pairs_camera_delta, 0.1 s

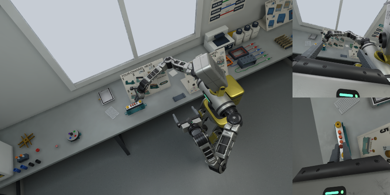R -91 22 1781, -35 66 66, -37 -75 55, 11. L 221 89 1188, -28 -61 74, 93 -37 4, 110. Base. Camera 1629, -15 -53 -83

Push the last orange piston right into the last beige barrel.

R: position x=+2 y=+6 z=+9 grip=-11 | base forward=+0 left=+0 turn_left=+0.0
